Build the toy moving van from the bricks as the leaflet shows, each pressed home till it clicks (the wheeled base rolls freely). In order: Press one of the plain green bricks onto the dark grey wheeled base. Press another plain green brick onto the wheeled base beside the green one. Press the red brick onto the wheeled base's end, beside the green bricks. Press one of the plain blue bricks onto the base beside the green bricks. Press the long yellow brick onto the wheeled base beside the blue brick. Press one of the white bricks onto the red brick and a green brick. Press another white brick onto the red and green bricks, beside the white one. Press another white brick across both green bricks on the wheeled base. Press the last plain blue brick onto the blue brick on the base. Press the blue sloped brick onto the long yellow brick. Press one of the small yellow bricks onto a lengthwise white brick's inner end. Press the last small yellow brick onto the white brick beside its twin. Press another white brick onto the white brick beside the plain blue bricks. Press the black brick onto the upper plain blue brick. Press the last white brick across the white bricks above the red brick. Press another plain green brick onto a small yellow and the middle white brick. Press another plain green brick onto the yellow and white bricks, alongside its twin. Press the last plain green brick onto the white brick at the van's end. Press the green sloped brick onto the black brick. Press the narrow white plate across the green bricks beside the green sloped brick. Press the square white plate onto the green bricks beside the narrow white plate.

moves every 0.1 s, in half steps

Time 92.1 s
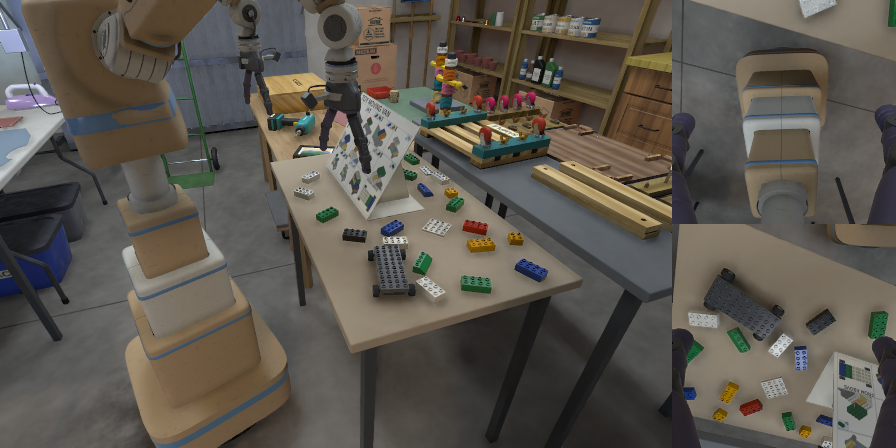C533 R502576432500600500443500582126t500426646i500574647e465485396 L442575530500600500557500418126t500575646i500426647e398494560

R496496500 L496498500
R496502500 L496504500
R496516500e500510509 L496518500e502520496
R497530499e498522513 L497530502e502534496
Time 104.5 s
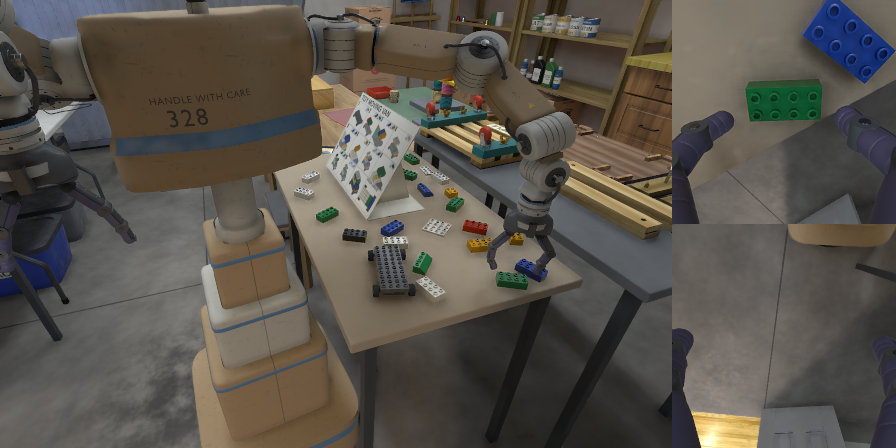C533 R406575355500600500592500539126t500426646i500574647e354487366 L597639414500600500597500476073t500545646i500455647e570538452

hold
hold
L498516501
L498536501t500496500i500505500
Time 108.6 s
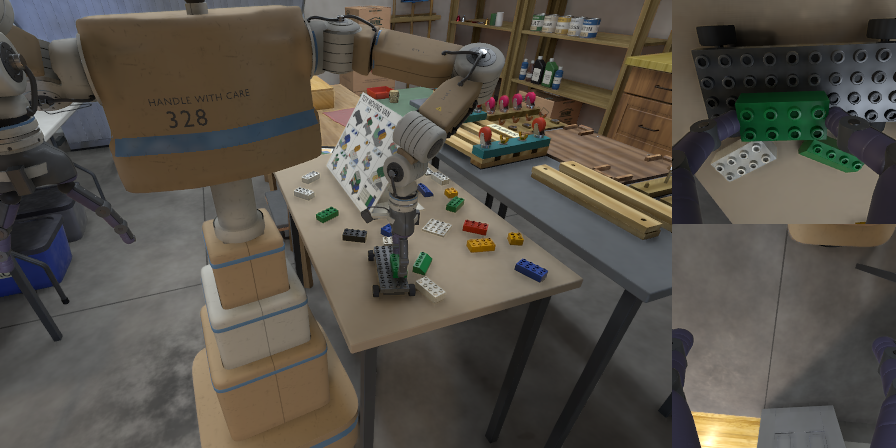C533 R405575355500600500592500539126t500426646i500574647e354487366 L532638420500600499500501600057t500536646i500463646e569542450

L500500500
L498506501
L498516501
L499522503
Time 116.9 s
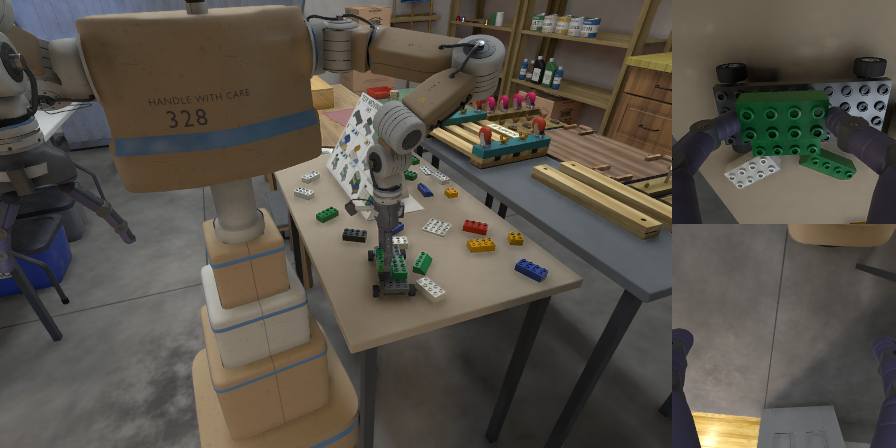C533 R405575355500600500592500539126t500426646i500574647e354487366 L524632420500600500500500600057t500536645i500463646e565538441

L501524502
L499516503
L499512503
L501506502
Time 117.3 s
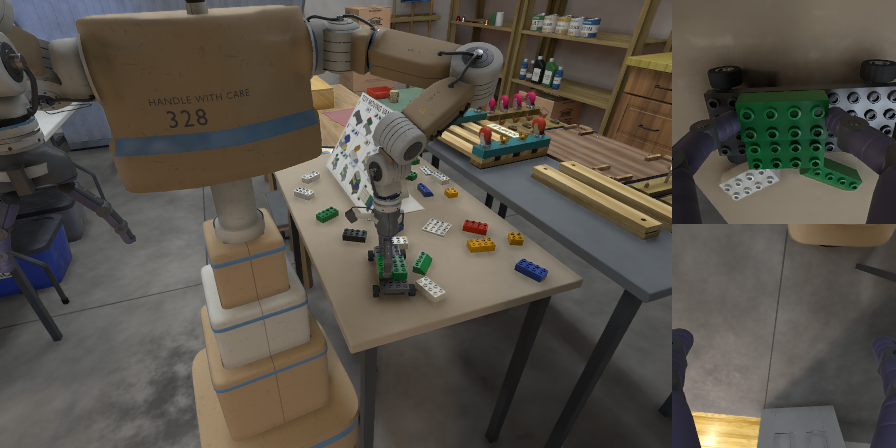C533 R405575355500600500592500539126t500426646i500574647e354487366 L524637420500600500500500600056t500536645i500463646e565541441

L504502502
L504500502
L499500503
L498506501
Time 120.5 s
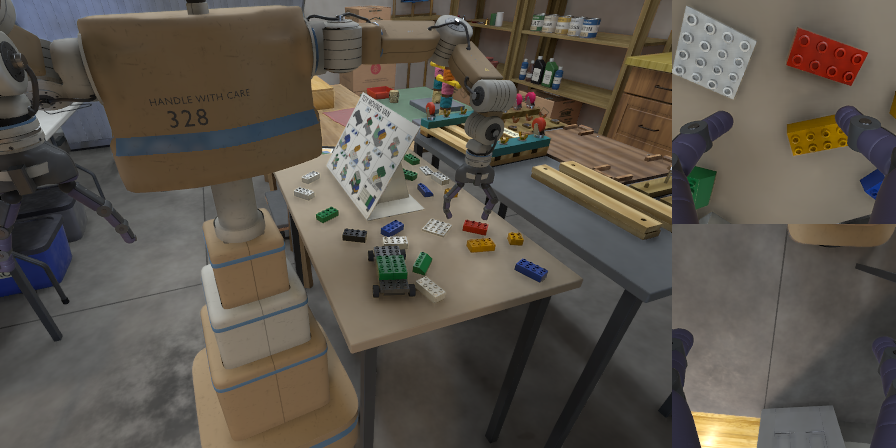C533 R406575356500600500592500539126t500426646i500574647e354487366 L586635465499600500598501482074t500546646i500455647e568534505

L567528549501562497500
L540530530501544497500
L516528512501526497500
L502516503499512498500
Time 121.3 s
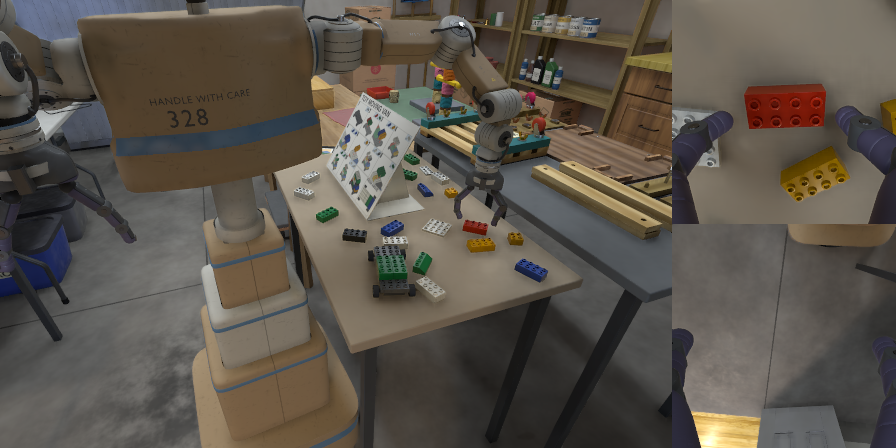C533 R406575356500600500592500539126t500426646i500574647e354487366 L594642470500600500589500455074t500546646i500455647e569535503

L496526498t500495500i500505500
L497524499
L497514499
L497506502t500496500i500505500
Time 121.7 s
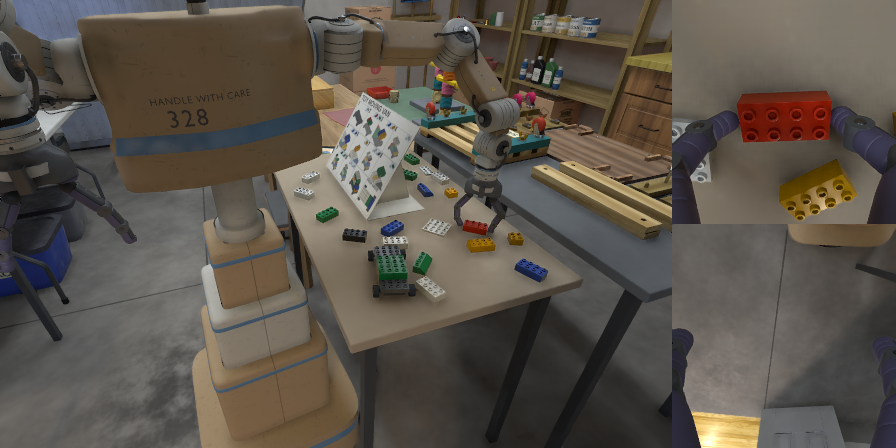C533 R406575356500600500592500539126t500426646i500574647e354487366 L594647470500600500589500455065t500541646i500459647e571536499

L498500501t500495500i500505500
Li500505500
L498494501t500499500i500501500
L496482500t500488498i500518497
L493466495t500476494i500535490
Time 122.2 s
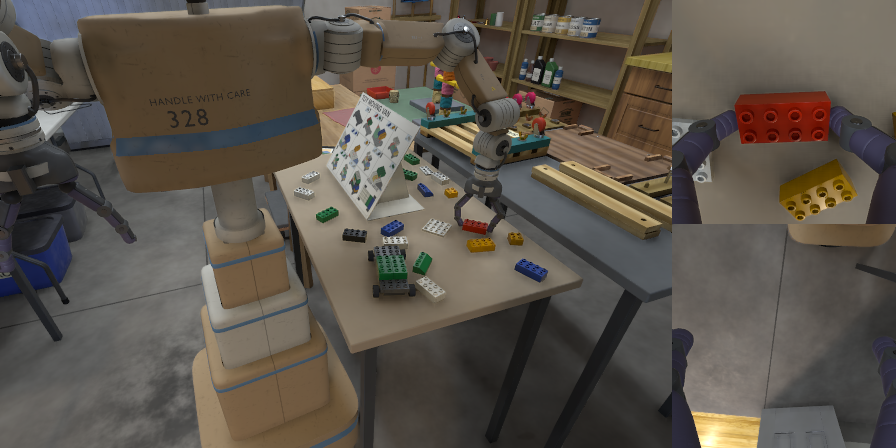C533 R406575356500600500592500539126t500426646i500574647e354487366 L594646470500600500589500455060t500538646i500462647e570535500

L480452481500496500500t500468489i500546482
L463444468500494500500t500469490
L441452448500490500500t500468489i500546481
L423468429500488500500t500468490
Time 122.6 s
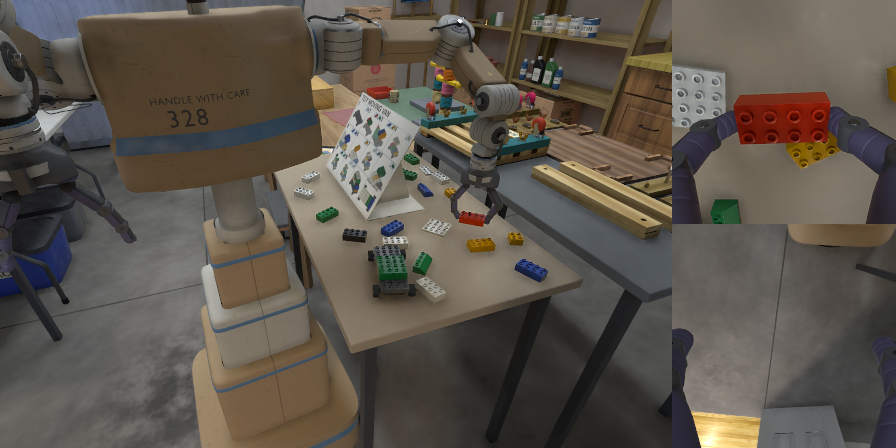C533 R406575356500600500592500539126t500426646i500574647e354487366 L586636463500600499591500459057t500536646i500463646e569534503

L414476420502484499500
L414480420501482502500
L414482420499480503500
L412482421499478503500
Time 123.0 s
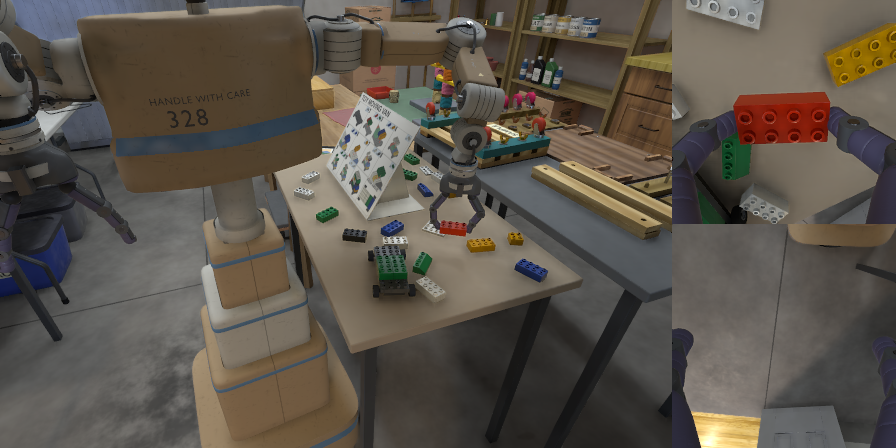C533 R406575355500600500592500539126t500426646i500574647e354487366 L570632447500600500595499469056t500536646i500463646e573535491

L415480422500478500500e513500401
L415480422500478500500e505496387
L413480419500478500500e497496380
L412482421501480502500e485500380
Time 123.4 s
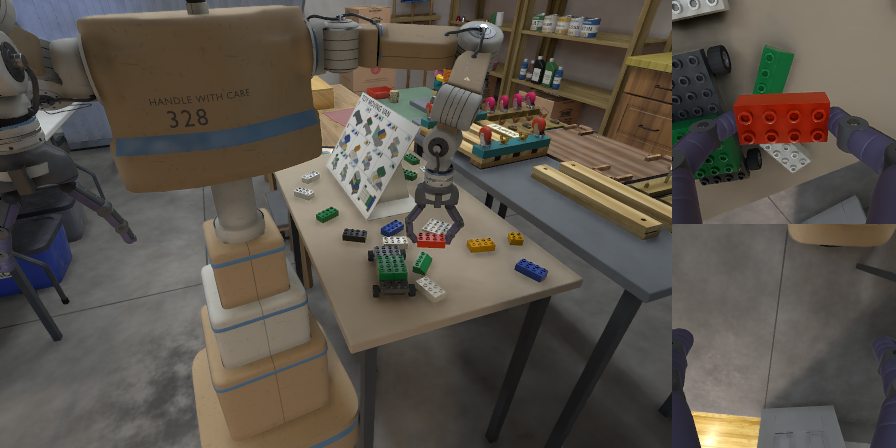C533 R406575355500600500592500539126t500426646i500574647e354487366 L550628428501600500599499487056t500536646i500463646e574534468

L413484423499482503500e472502382
L413488423499484503500e465490384
L425498432500488500500e459490395
L444510449500492500500e459502420
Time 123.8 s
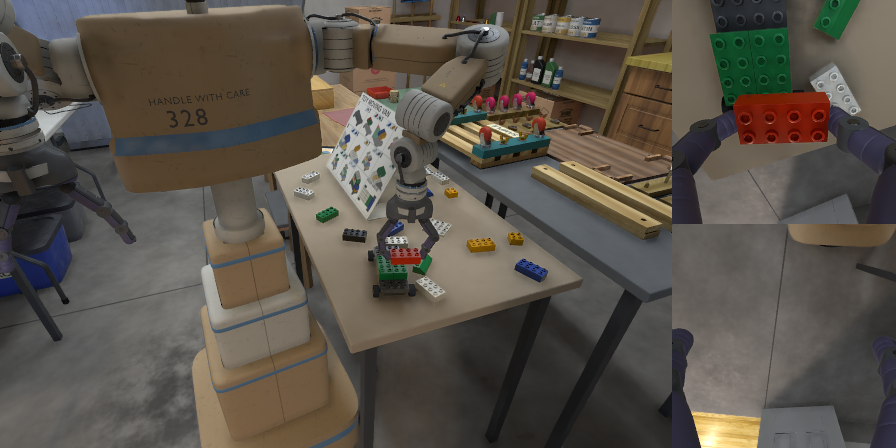C533 R405575355500600500592500539126t500426646i500574647e354487366 L533627411500600500600500498056t500536646i500463646e567533443

L464520470
L487524489498498501500
L497516499
hold
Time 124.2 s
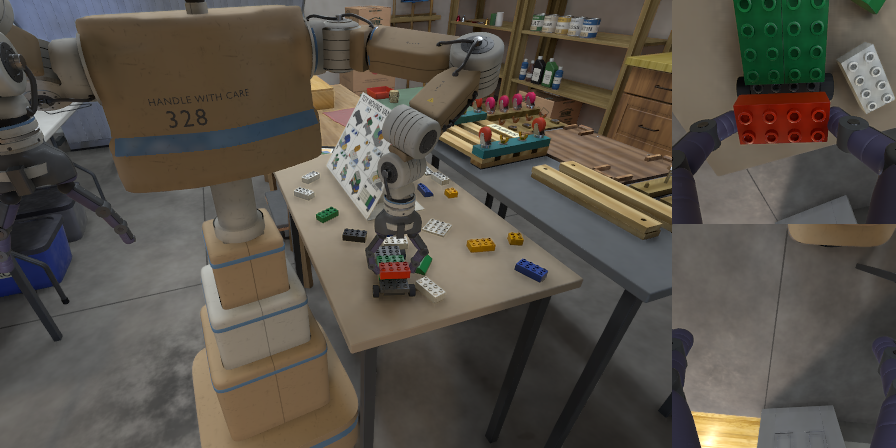C533 R405575355500600500592500539126t500426646i500574647e354487366 L528631407500600500600500500056t500536646i500463646e563536437

hold
hold
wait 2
L501498502
hold
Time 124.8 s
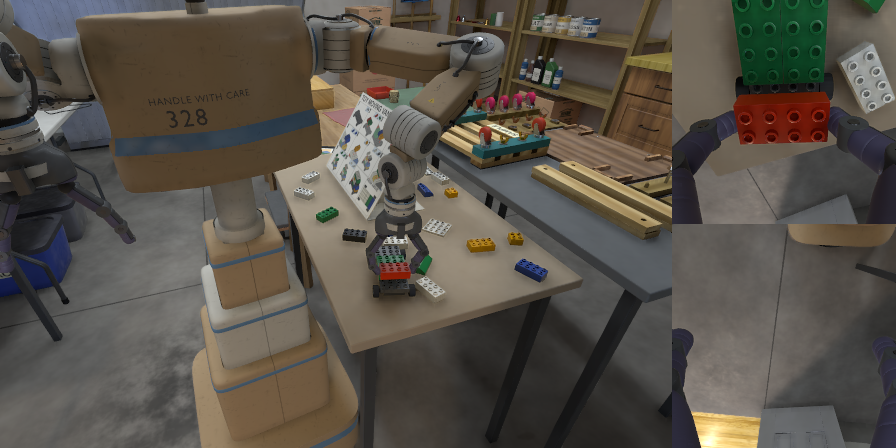C533 R405575355500600500592500539126t500426646i500574647e354487366 L528632407500600500600500500056t500536646i500463646e563536437

hold
L499498503
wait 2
L501512502
L502526503498500501500
L498526505
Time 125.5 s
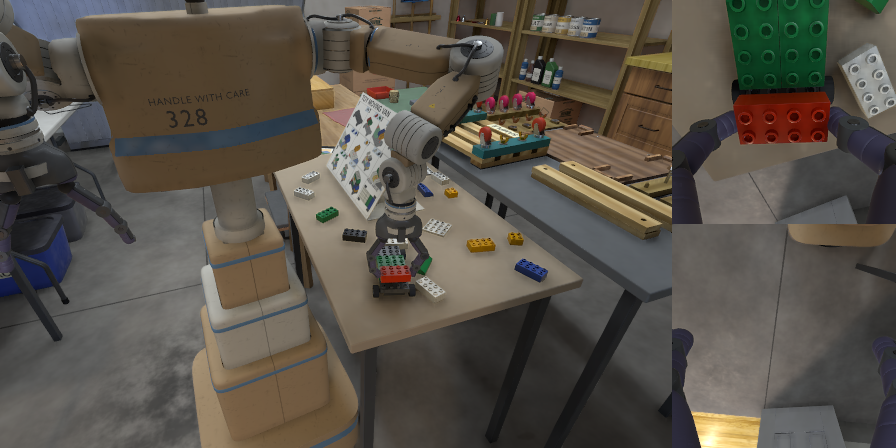C533 R405575355500600500592500539126t500426646i500574647e354487366 L528635407500600500600500500056t500536646i500463646e563538437

L497520506
L498514504
L499508503
L504504502
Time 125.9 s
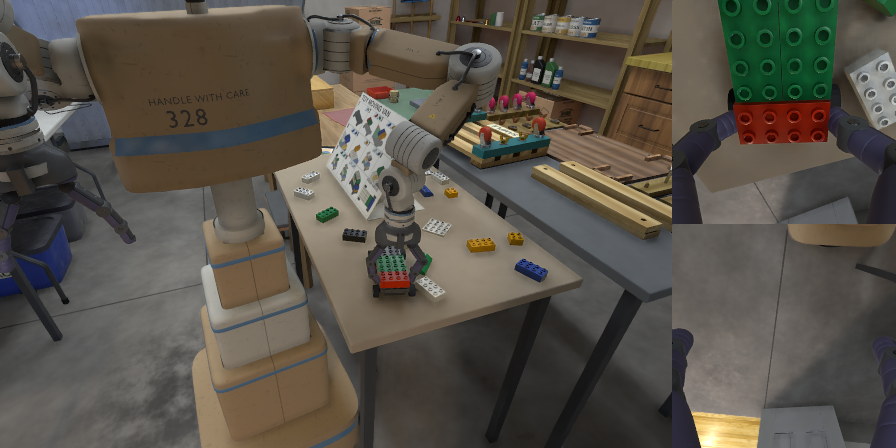C533 R405575355500600500592500539126t500426646i500574647e354487366 L528638408499600499600501500056t500536646i500463646e563541438

hold
hold
L501502502
L499512503
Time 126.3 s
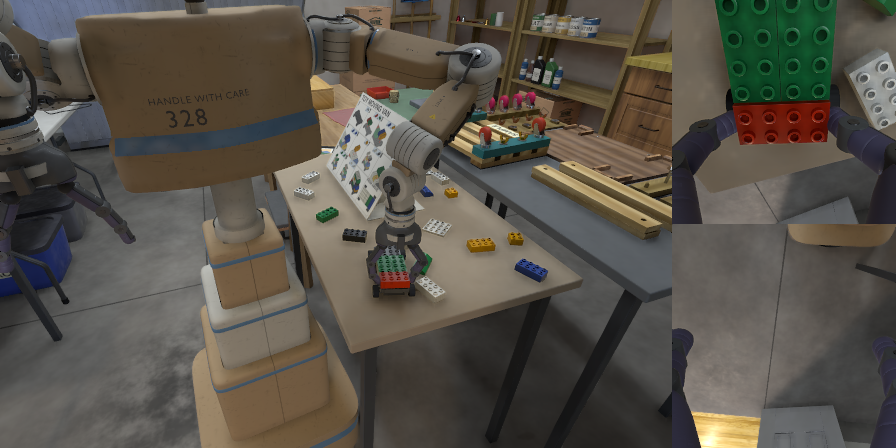C533 R405575355500600500592500539126t500426646i500574647e354487366 L528639408499600499600501500056t500536646i500463646e563541438

L499520503
L500524504
L500522504
L501514506
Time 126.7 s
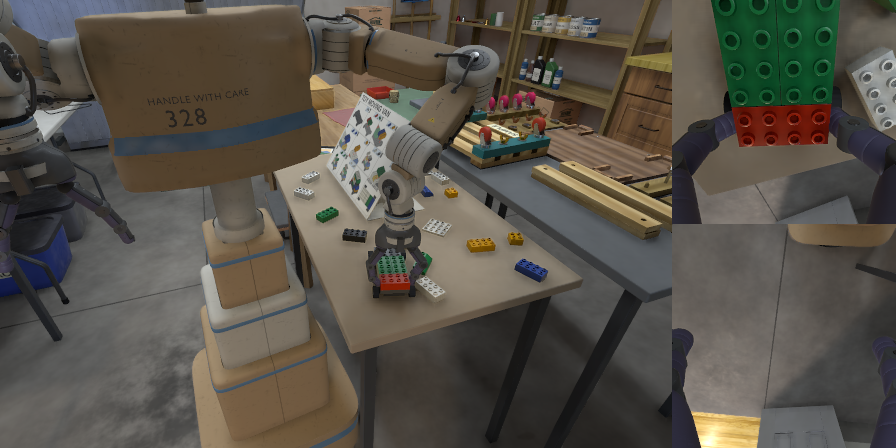C533 R405575356500600500592500539126t500426646i500574647e354487365 L528640407500600499600500500056t500536645i500463645e563542438

L499504507
L501504506
L500504504
hold
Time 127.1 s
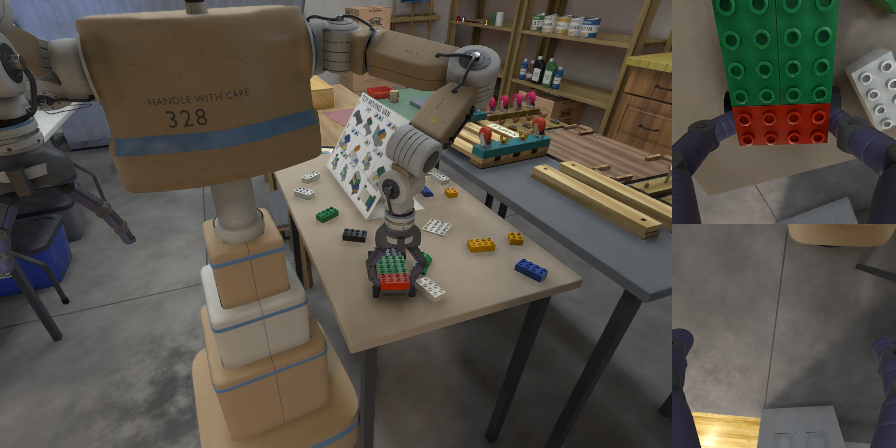C533 R405575355500600500592500539126t500426646i500574647e354487365 L528640407500600499600500500056t500536645i500463645e563542438

hold
hold
hold
L500504504t500479495i500532492
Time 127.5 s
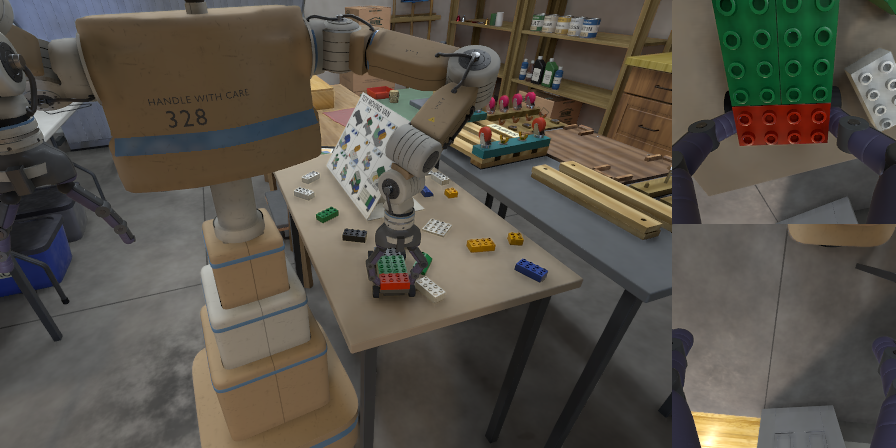C533 R405575355500600500592500539126t500426646i500574647e354487366 L528640407500600499600500500056t500536645i500463645e563542438

L500502504t500495499i500508499
L500500504t500502500i500499500
L500498504t500504500i500497500
L499492503t500507500i500495500
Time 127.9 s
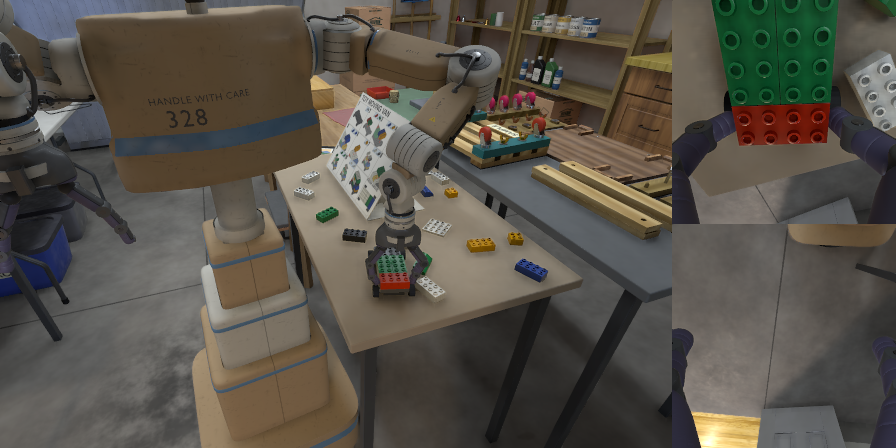C533 R405575355500600500592500539126t500426646i500574647e354487366 L528640408500600499600500500062t500538645i500460645e563542438

L499478503t500509501i500493501
L506462503500504500500t500506501
L525448507500510500500i500498501
L547450510500514500500
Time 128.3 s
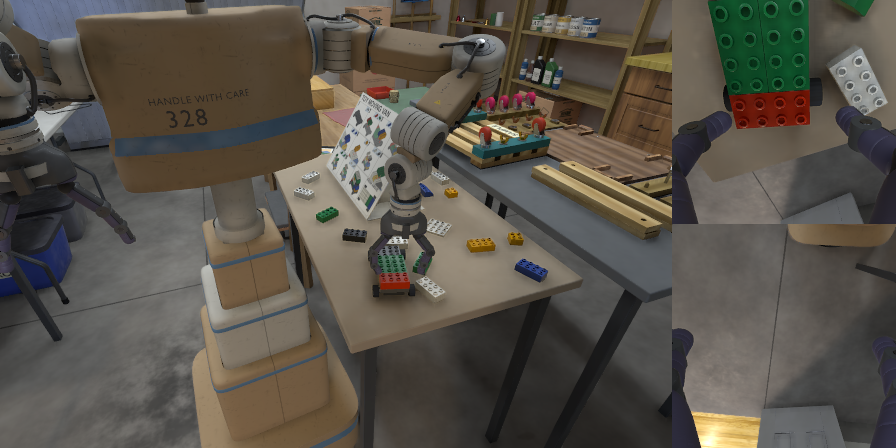C533 R405575355500600500592500539126t500426646i500574647e354487366 L532631408500600499600500495075t500546646i500454647e565537441

L578470516500520500500
L598490518500526500500
L606500521502532499500
L607502522501534497500
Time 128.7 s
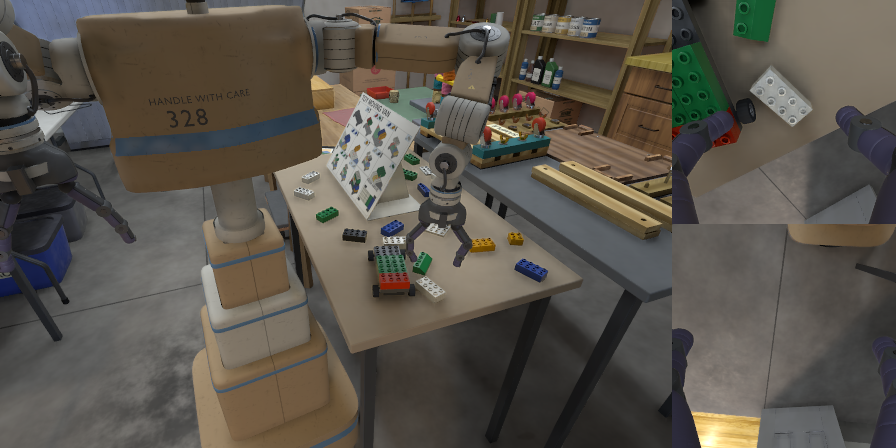C533 R406575356500600500592500539126t500426646i500574647e354487366 L553630412499600500597501475075t500546646i500455647e571534454

L604504522499536498500
L606506521499538498500
L608508520499540498500
L606508521501540497500
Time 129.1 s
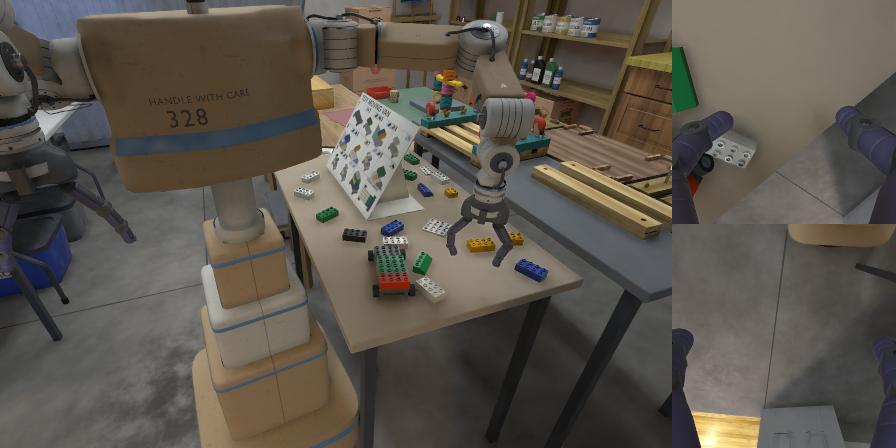C533 R406575356500600500592500539126t500426646i500574647e354487366 L577632417499600500586501449075t500546646i500455647e573533462

L604508522501538497500
L603506520499536498500
L603506520499532498500
L599510520501528497500
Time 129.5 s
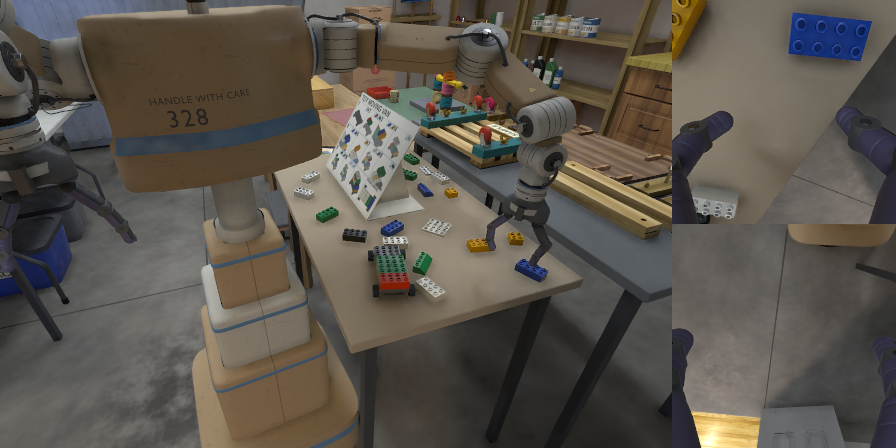C533 R406575356500600500592500539126t500426646i500574647e354487366 L599634421498600500571501430075t500546646i500455647e573535460

L588520517500524496500
L567528513500518496500
L536528507
L513524502499504498500
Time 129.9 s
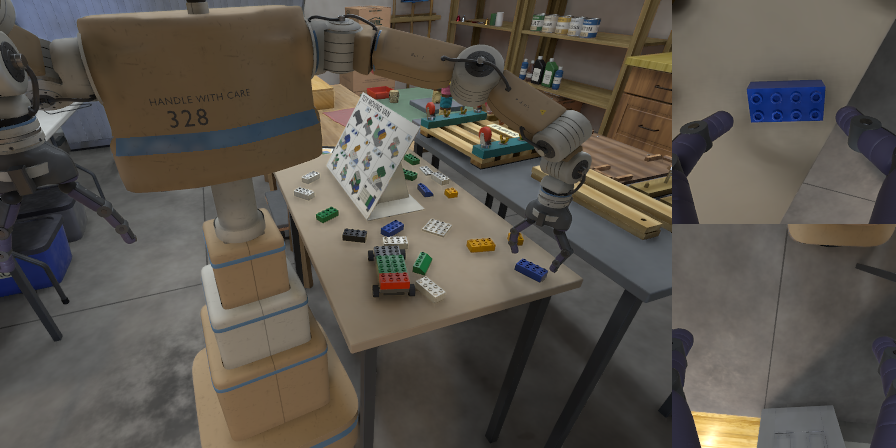C533 R406575355500600500592500539126t500426646i500574647e354487366 L612640423499600500563501422075t500546646i500455647e569543449

L501512502
L498502501
hold
hold
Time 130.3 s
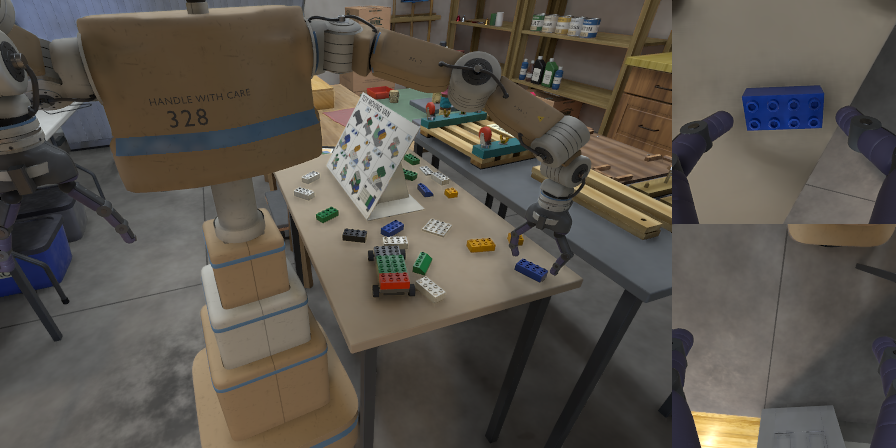C533 R406575356500600500592500539126t500426646i500574647e354487366 L612642423500600500562500422075t500546646i500455647e567546448

L494510501
L492522502t500495500i500505500
L494522501
L496514500t500495500i500505500
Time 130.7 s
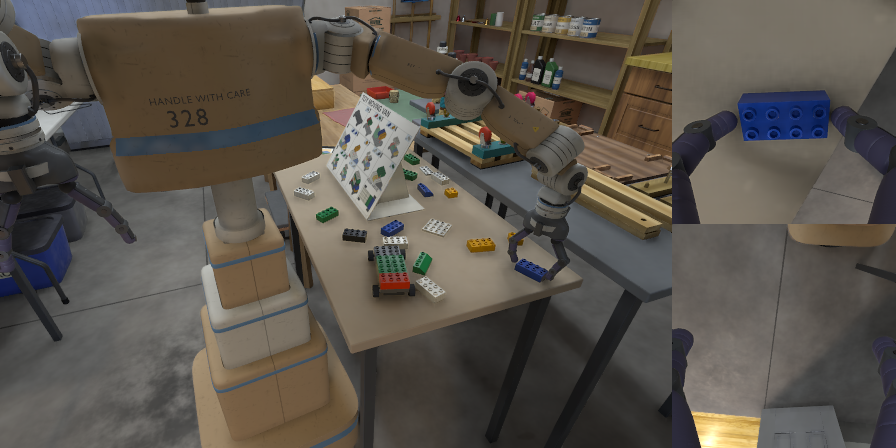C533 R406575356500600500592500539126t500426646i500574647e354487366 L612646423500600500562500422067t500542646i500458647e566550446

L497506502t500495500i500505500
L497500502t500495500i500505500
Lt500495500i500505500
L495492503t500495499i500507499
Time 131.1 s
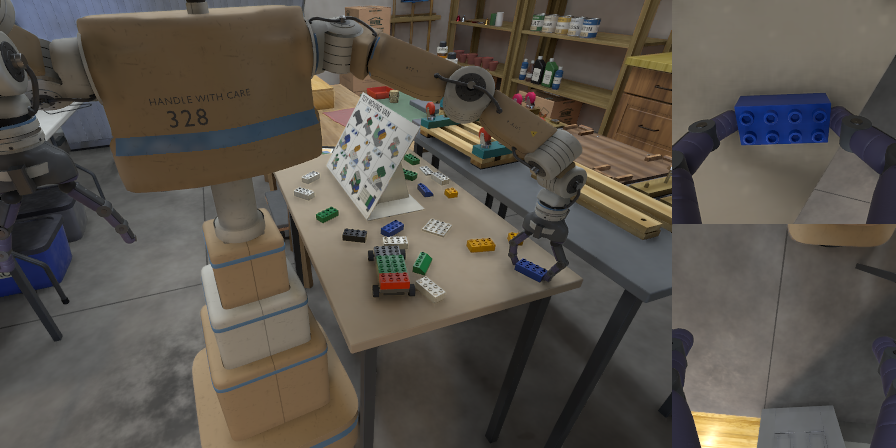C533 R406575356500600500592500539126t500426646i500574647e354487366 L612647423500600500562500422061t500538646i500461647e565551445

L492480502t500483497i500525495
L484466500t500472492i500541486
L456458491500494500500t500469490i500546482
L427456481500486500500t500467489i500546481
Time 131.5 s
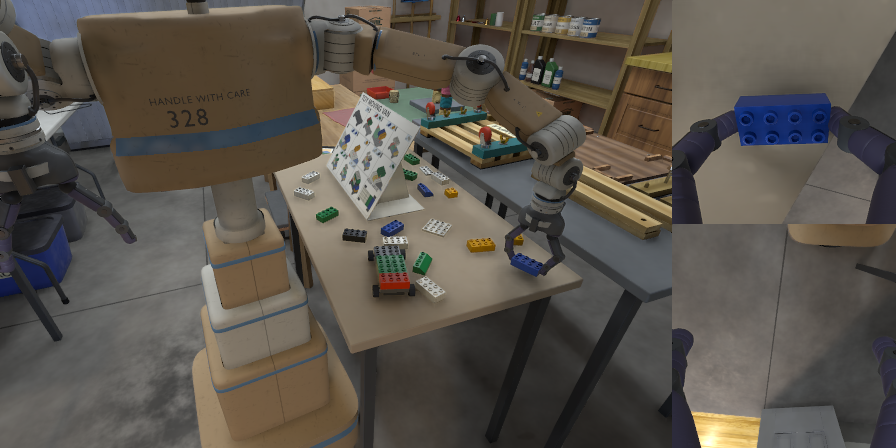C533 R406575355500600500592500539126t500426646i500574647e354487366 L608642422500600500564500423057t500537646i500463646e569543451

L402460473500480500500i500546482
L385468467501474502500t500468490
L378472463501468502500e502482503
L376474464501462502500
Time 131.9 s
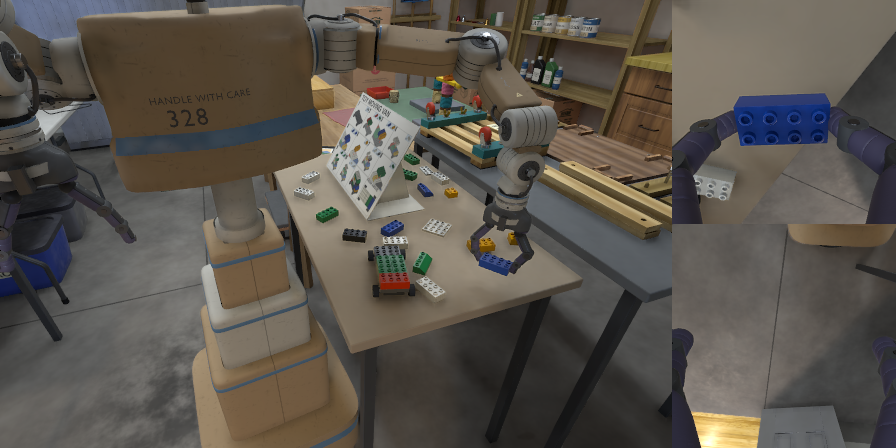C533 R406575355500600500592500539126t500426646i500574647e354487366 L583635414501600500580499439057t500536646i500463646e573537459

L377476466501460502500
L375476465501458502500
L375476465501460502500
L377478466499462503500
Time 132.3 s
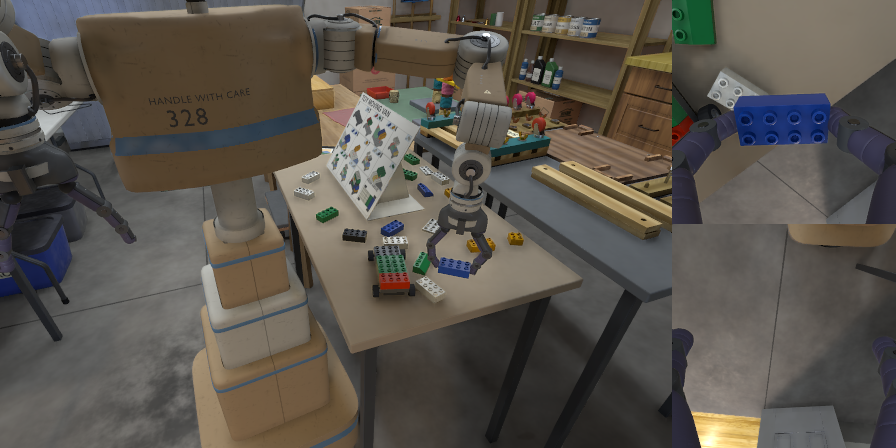C533 R406575355500600500592500539126t500426646i500574647e354487365 L557630406501600500594499465057t500536646i500463646e571537453

L377484466499466503500e471500429
L379492465501470502500e461492414
L398498470501478502500e458496422
L418502477501486502500e460502438
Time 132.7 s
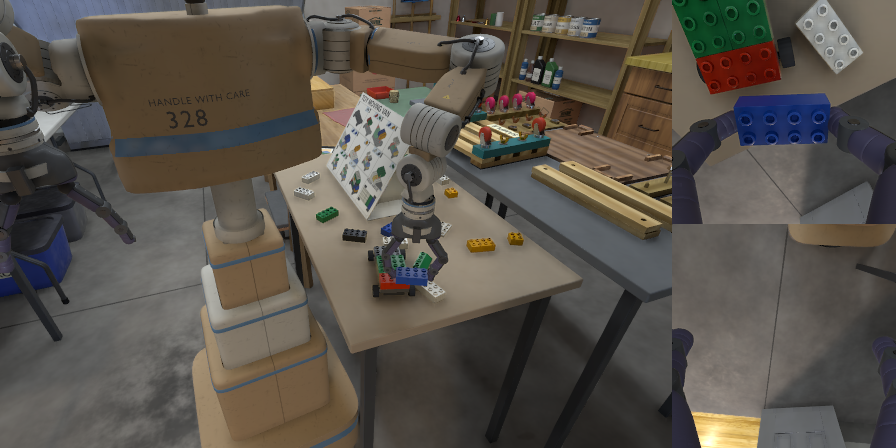C533 R405575355500600500592500539126t500426646i500574647e354487366 L533629398501600500599499484057t500536646i500463646e564536437

L452502488e474502462
L486500499e490502487
Le499500498
L501498502
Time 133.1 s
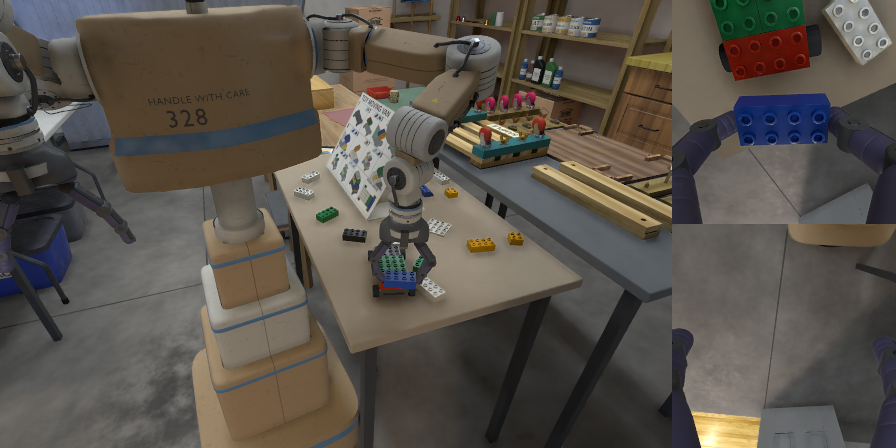C533 R405575355500600500592500539126t500426646i500574647e354487366 L529629398500600500599500486057t500536646i500463646e560536433

hold
hold
hold
B496501503
B484502511
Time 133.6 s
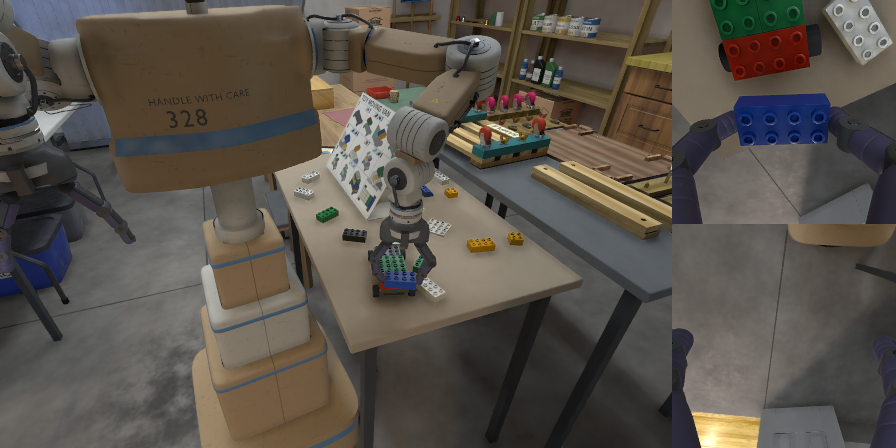C533 R406575355500600500592500539126t500426646i500574647e354487366 L529630398500600500599500486057t500536646i500463646e560536434

L498496505 B468504522
B456506530
B452507532
B458506528
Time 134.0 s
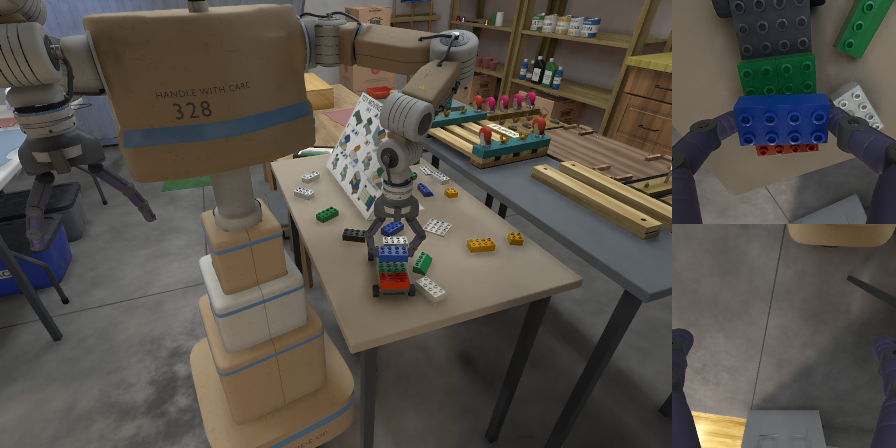C533 R408575371500600500589500546126t500426646i500574647e356487376 L528629423500600500600500494057t500536646i500463646e557536460

B469504521
B487502510
hold
hold
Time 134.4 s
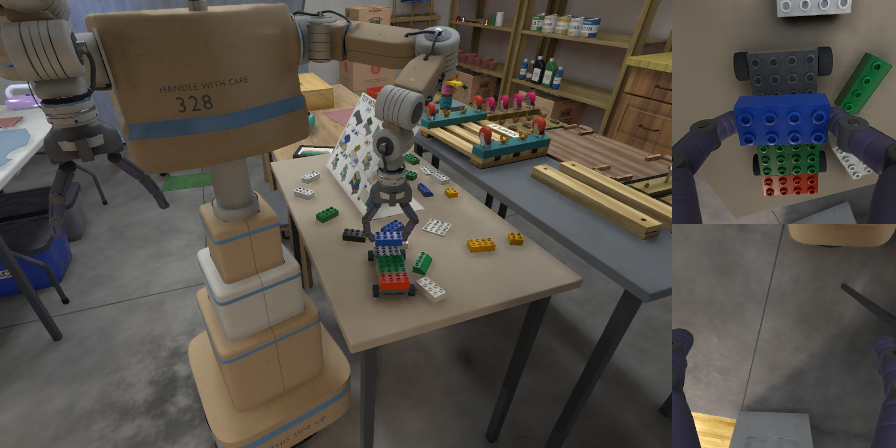C533 R410575378500600500587500550126t500426646i500574647e359487381 L528629434500600500600500498057t500536646i500463646e555536472

hold
hold
R498496508 L497502506500498500500
R499498503 L498510504500496500500
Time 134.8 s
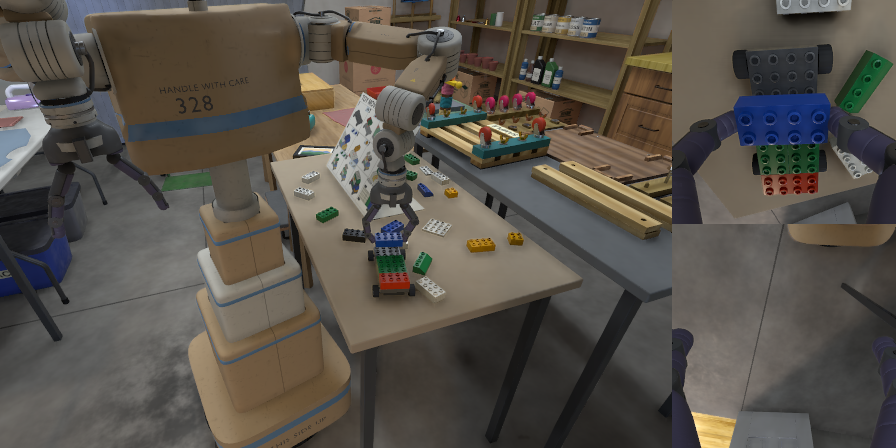C533 R410575377500600500587500549126t500426646i500574647e358487381 L528630433500600500600500498057t500536646i500463646e555537472

L498508501
L498502501497498499500
hold
L499498503500500500500
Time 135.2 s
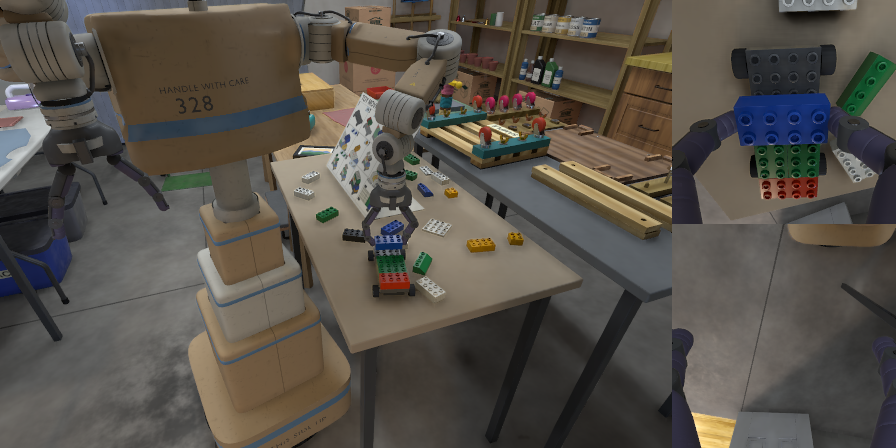C533 R410575377500600500587500549126t500426646i500574647e358487381 L528631433500600499600500500057t500536646i500463646e555538472

L499498503
L499500503
L500512500
L503526498
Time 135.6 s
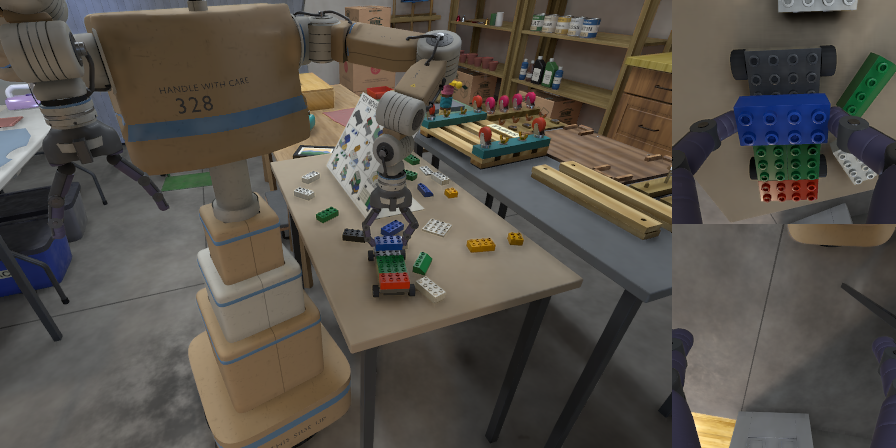C533 R410575377500600500587500549126t500426646i500574647e358487381 L528633433500600500600500500057t500536646i500463646e554538472

L505526497
L503520498498500501500
L502514499
L498510501
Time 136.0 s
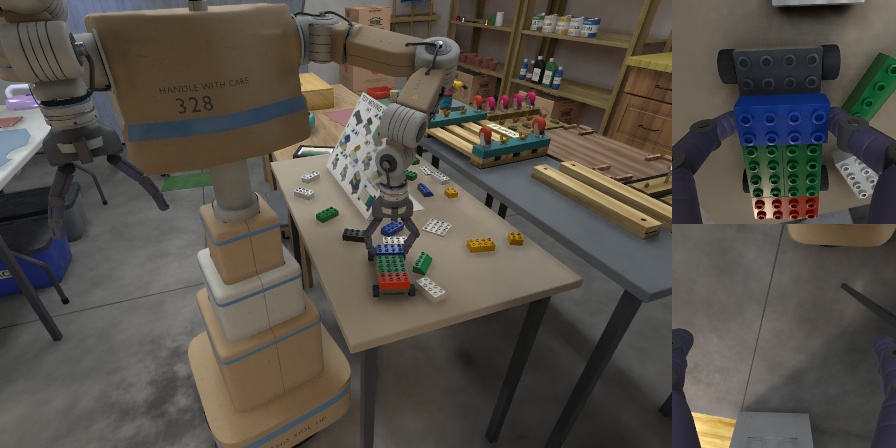C533 R410575377500600500587500549126t500426646i500574647e358487381 L529638432500600499600500500057t500536646i500463646e554542472

L494502501
L492500502
hold
L499502503
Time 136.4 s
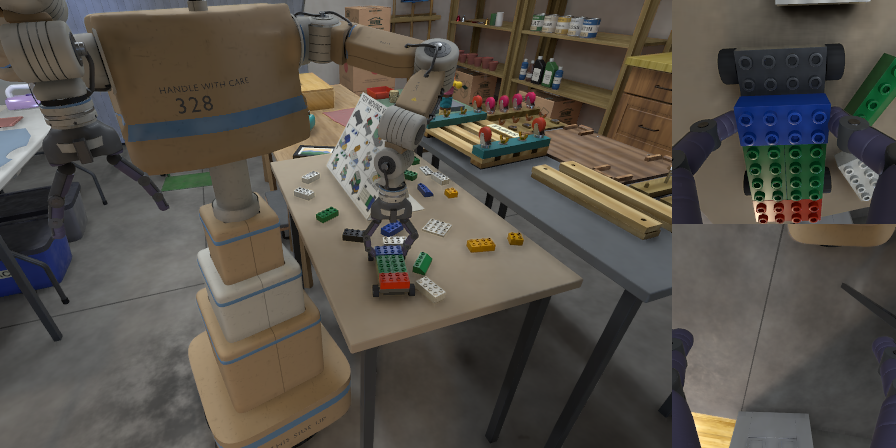C533 R410575377500600500587500549126t500426646i500574647e358487381 L528639432500600499600500500057t500536646i500463646e554542472

L501510502
L499520503
L499524503
L500524504
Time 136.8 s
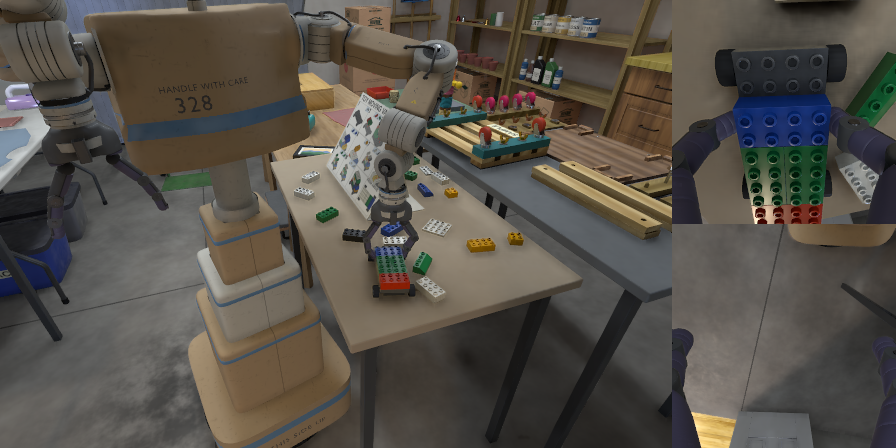C533 R410575377500600500587500549126t500426646i500574647e358487381 L528640432500600499600500500056t500536645i500463646e553543471

L499512507
L499504507
L498504505
L498504505
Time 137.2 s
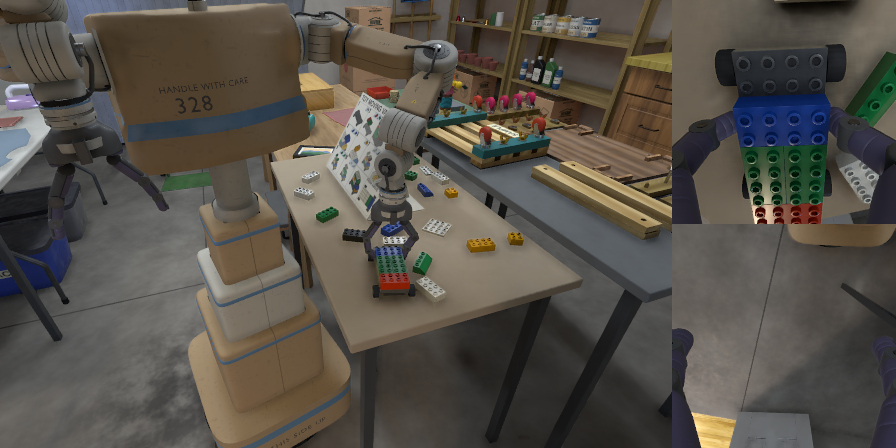C533 R410575377500600500587500549126t500426646i500574647e358487381 L528640432500600499600500500056t500536645i500463646e553543471

hold
hold
hold
hold
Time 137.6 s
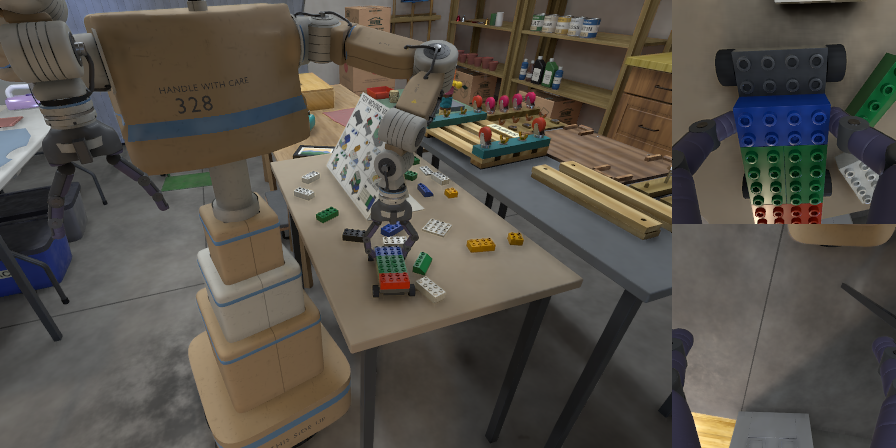C533 R410575377500600500587500549126t500426646i500574647e358487381 L528640432500600499600500500056t500536645i500463646e553543471

L499502503t500483497i500525495
L500498504t500501500i500501500
Lt500502500i500498500
L499496503t500504500i500497500
L499486503t500508500i500494500
